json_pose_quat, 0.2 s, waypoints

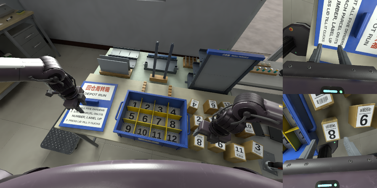R 282 -304 934, 0 -1 -100, -43 -90 1, 71. L 436 327 960, -1 0 -100, 100 0 -1, 40. Base. Head 0 54. Camera 133 5 1513, 58 0 -81, 0 -100 0
{"right": {"position": [0.282, -0.304, 0.934], "rotation": [0.004, 0.976, -0.218, -0.001], "gripper": 0.071}, "left": {"position": [0.436, 0.327, 0.960], "rotation": [0.001, -0.708, -0.706, 0.003], "gripper": 0.040}, "base": [0.000, 0.000, 0.000], "head": [-0.001, 0.943]}

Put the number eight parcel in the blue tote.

{"right": {"position": [0.277, -0.308, 0.934], "rotation": [0.003, 0.976, -0.219, 0.000]}, "left": {"position": [0.432, 0.323, 0.963], "rotation": [0.000, -0.708, -0.706, 0.000]}, "base": [0.000, -0.001, -0.001]}
